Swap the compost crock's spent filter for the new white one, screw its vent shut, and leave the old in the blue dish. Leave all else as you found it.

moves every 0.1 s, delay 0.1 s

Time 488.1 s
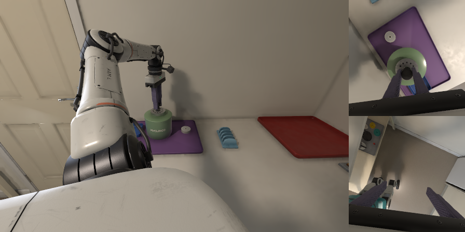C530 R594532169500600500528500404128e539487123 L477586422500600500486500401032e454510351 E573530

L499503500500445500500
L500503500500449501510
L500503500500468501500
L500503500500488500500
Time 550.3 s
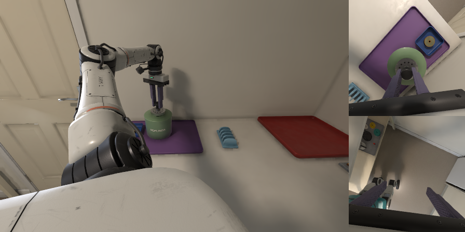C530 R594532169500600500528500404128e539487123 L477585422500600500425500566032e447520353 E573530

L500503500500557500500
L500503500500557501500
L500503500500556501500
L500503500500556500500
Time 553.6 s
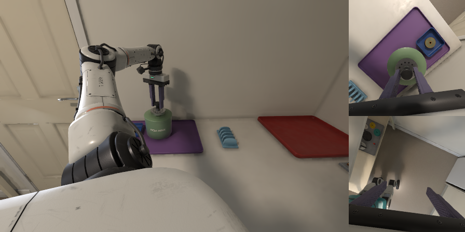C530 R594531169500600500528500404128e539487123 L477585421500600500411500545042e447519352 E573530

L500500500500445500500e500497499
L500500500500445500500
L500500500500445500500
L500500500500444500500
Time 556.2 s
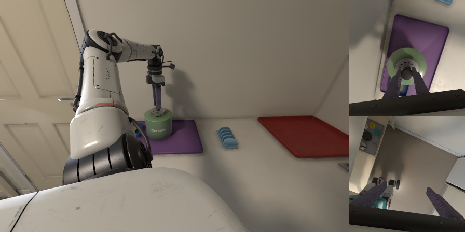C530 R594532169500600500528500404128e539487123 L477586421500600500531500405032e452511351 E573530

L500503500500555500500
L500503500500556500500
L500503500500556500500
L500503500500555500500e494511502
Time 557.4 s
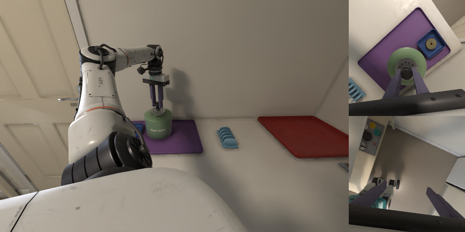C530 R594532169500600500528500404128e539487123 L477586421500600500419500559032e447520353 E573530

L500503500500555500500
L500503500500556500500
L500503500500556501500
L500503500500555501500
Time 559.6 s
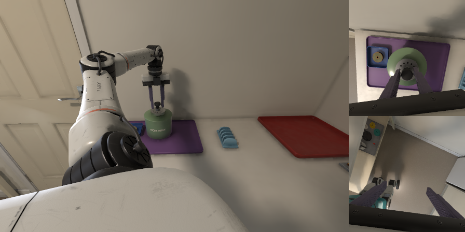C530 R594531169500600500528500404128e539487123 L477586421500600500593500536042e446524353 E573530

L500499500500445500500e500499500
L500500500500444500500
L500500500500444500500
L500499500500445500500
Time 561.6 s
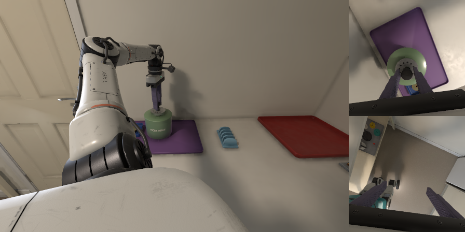C530 R594531169500600500528500404128e539487123 L477586421500600500485500401042e450514352 E573530

L500500500500445500500
L500500500500449500500
L500500500500468500500
L500500500500488500500
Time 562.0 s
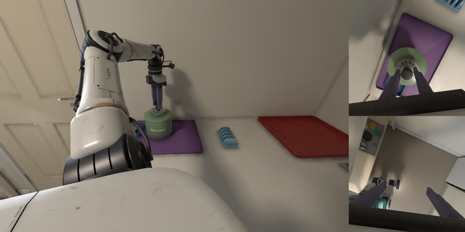C530 R594531169500600500528500404128e539487123 L477585421500600500561500421042e453511351 E573530

hold
L500500500500501500482
hold
hold
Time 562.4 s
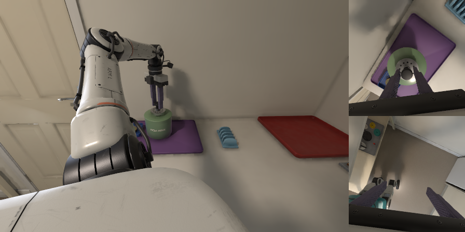C530 R594531169500600500528500404128e539487123 L477585421500600500569500428042e453510351 E573530

hold
hold
hold
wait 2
L500501500500523500500
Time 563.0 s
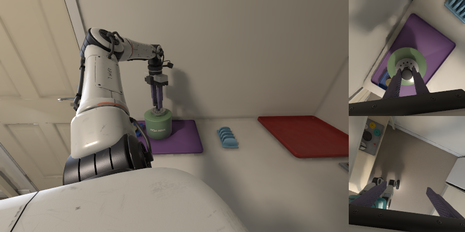C530 R594531169500600500528500404128e539487123 L477585421500600500569500427032e453510351 E573530

L500502500500546500500
L500502500500555500500
L500503500500555500500
L500503500500555500500
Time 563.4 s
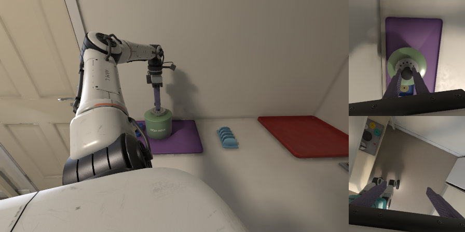C530 R594531169500600500528500404128e539487123 L477586421500600500510500401032e451512351 E573530

L500503500500556500500e493511503
L500503500500556500500
L500503500500555500500
L500503500500555500500
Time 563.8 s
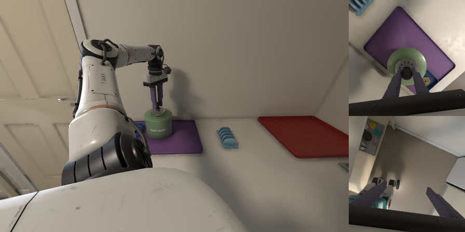C530 R594532169500600500528500404128e539487123 L477586421500600500433500426032e449516352 E573530

L500503500499556500500
L500503500499556500500
L500503500500555500500
L500503500500555500500
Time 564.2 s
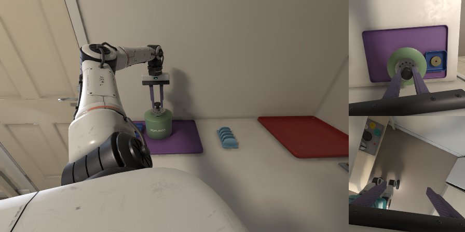C530 R594532169500600500528500404128e539487123 L477586421500600500400500500032e448519352 E573530

L500503500500555500500
L500503500500556500500
L500503500500556501500
L500503500500555501500
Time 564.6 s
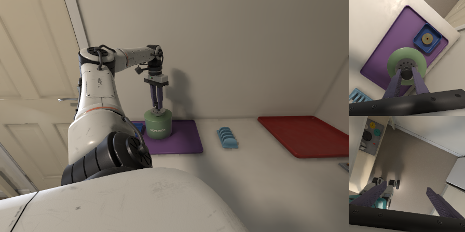C530 R594532169500600500528500404128e539487123 L477586421500600500441500581032e446521353 E573530

L500503500500555501500
L500503500500556501500
L500503500500556500500
L500504500500555500500e498508502
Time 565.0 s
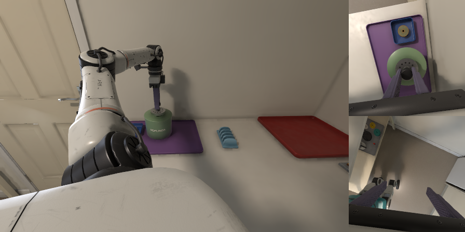C530 R594532169500600500528500404128e539487123 L477586421500600500521500598032e446522353 E573530

L500504500500555500500
L500504500500556500500
L500504500500556500500
L500504500500555500500
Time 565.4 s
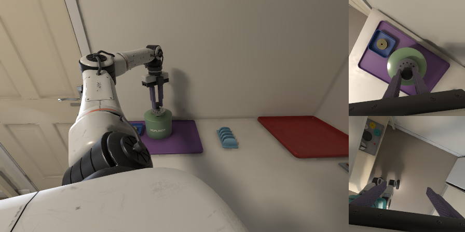C530 R594532169500600500528500404128e539487123 L477586422500600500581500559032e446524353 E573530

L500504500500551500510
L500504500500533500500
hold
hold
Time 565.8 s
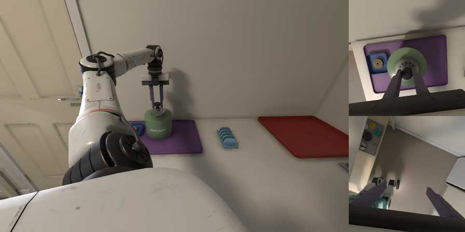C530 R594532169500600500528500404128e539487123 L477586422500600500600500503032e445525354 E573530

hold
hold
hold
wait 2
L500500500
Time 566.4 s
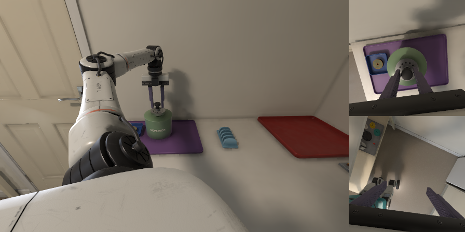C530 R594532169500600500528500404128e539487123 L477587421500600500600500502042e445525353 E573530

hold
hold
hold
L500500500500477501500
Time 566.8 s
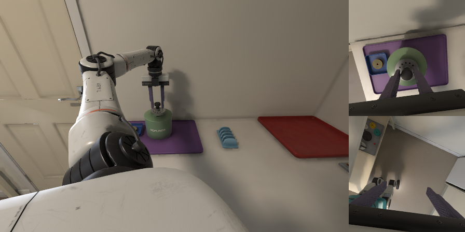C530 R594532169500600500528500404128e539487123 L477587421500600500600500503042e445525353 E573530

L500499500500454500500
L500498500500445500500
L500498500500445500500e500501500
L500499500500445500500
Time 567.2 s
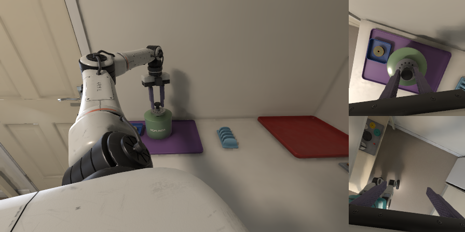C530 R594532169500600500528500404128e539487123 L477586421500600500584500555042e446524353 E573530

L500500500500445500500
L500499500500444500500
L500499500500444500500
L500500501501445500500
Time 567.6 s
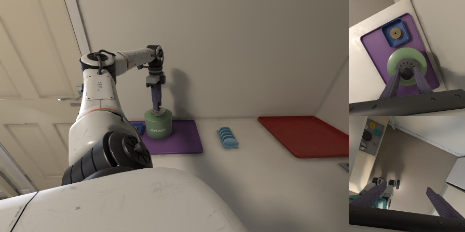C530 R594532169500600500528500404128e539487123 L477586421500600500516500599042e446524353 E573530

L500500500501445500500
L500500500500445500500
L500500500500445499500
L500500500500444500500
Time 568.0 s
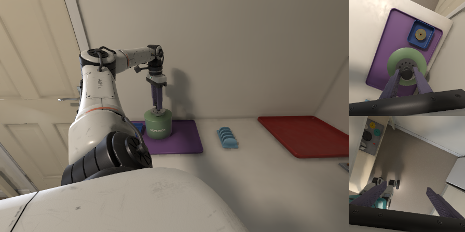C530 R594532169500600500528500404128e539487123 L477586421500600500437500578042e447521353 E573530

L500500500500444500500
L500500500500445500500e500497498
L500500500500445500500
L500500500500445500500
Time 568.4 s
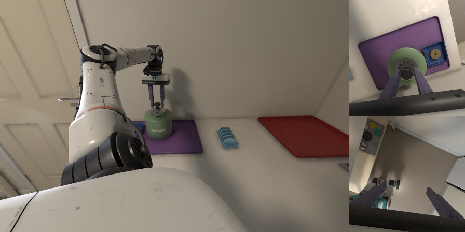C530 R594532169500600500528500404128e539487123 L477586421500600500400500505042e447519353 E573530

L500500500500445500500
L500500500500445500500
L500500500500445501500
L500500500500444501500
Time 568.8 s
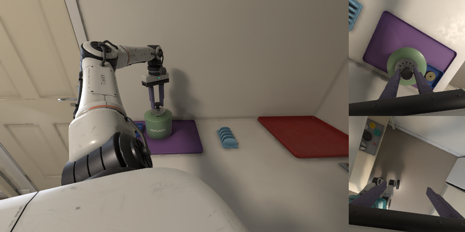C530 R594532169500600500528500404128e539487123 L477586421500600500429500429042e449517352 E573530

L501500500500444500500e502496499
L500500500501445500500
L500500500500445500500
L500500500500445500500
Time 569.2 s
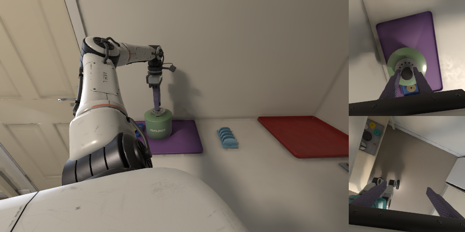C530 R594532169500600500528500404128e539487123 L477586421500600500505500400042e450514351 E573530

L500500500500449500500
L500500500500468500500
L500500500500488500500
L500500500
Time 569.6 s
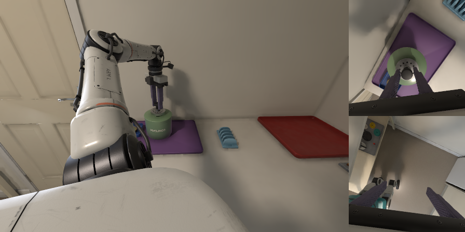C530 R594532169500600500528500404128e539487123 L477586421500600500568500426042e452511351 E573530

L500500500500501500482
hold
hold
hold
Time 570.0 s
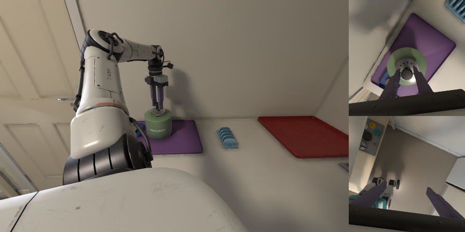C530 R594532169500600500528500404128e539487123 L477586421500600500569500427042e452511351 E573530

hold
hold
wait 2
L500501500500523500490
L500502500500546500500
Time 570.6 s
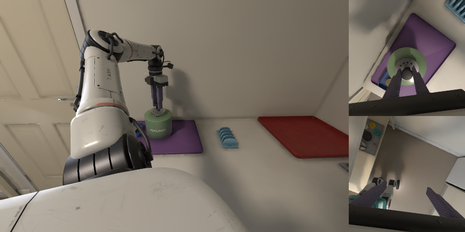C530 R594532169500600500528500404128e539487123 L477586421500600500569500427032e452511351 E573530

L500502500500555500500
L500503500500556500500
L500503500500555500500
L500503500499555500500e494512501
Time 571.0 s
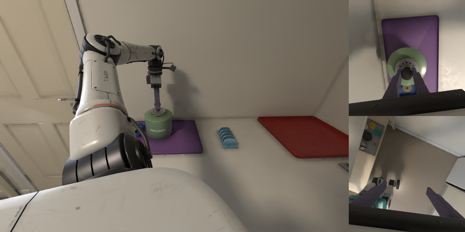C530 R594532169500600500528500404128e539487123 L477586421500600500500500400032e450514352 E573530

L500503500499556500500
L500503500500556500500
L500503500500556500500
L500503501499556500500
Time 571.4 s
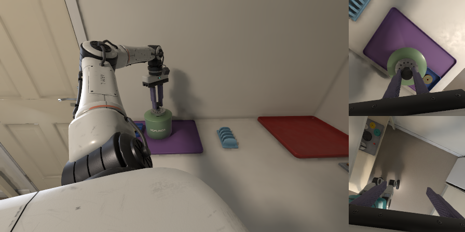C530 R594532169500600500528500404128e539487123 L477586421500600501426500433032e448517352 E573530

L500503501499556500500
L500503501500556500500
L500503500500556500500
L500503500500555500500
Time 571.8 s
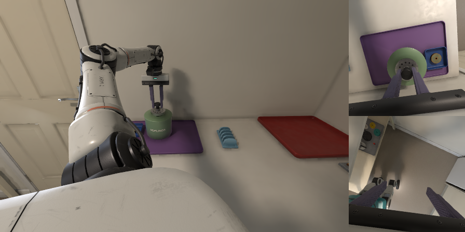C530 R594532169500600500528500404128e539487123 L477586421500600500402500521032e447520353 E573530

L500503500500555500500
L500503500500556500500
L500503500500556500500
L500503500500556500500
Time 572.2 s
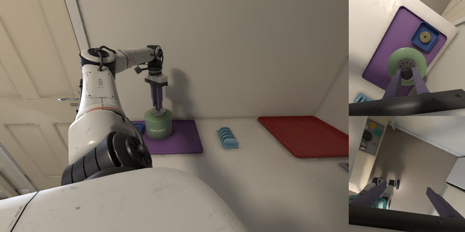C530 R594532169500600500528500404128e539487123 L477586421500600500441500581032e447521353 E573530

L500503500500556500500e497509501
L500504500500556500500
L501504500500556500500
L501504500500556500500
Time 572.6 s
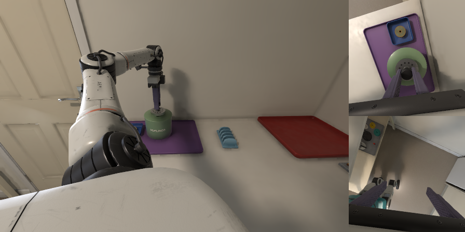C530 R594532169500600500528500404128e539487123 L477586422500600500531500595032e446524354 E573530

L500504500500556500500
L500504500500556500500
L500504500500556500500
L500504500500552500510
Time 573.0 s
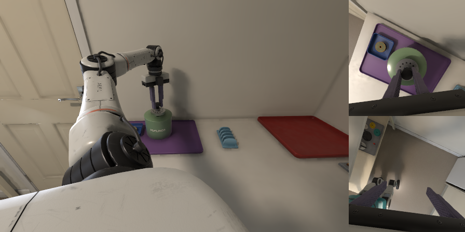C530 R594532169500600500528500404128e539487123 L477586422500600500587500550032e446525354 E573530

L500504500500532500500
L500504500500512500500
hold
L500499500
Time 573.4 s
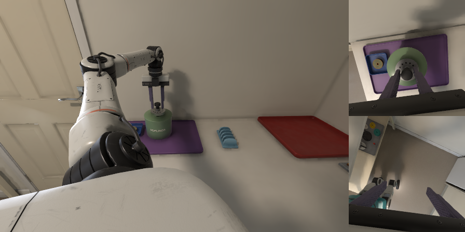C530 R594532169500600500528500404128e539487123 L477587421500600500600500502042e446526354 E573530

hold
hold
hold
L500499500500477500500
